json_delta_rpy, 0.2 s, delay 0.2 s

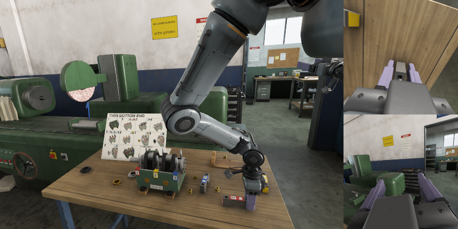R 535 -207 1333, 97 16 19, 14 -98 10, 80. L 234 153 827, -1 0 -100, -98 21 1, 34. Base. Camera -355 419 1370, 96 3 -28, 2 -100 -5

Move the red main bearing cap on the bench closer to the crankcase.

{"left": {"position": {"x": 0.0, "y": 0.0, "z": 1.9}, "grip": 0.00}}
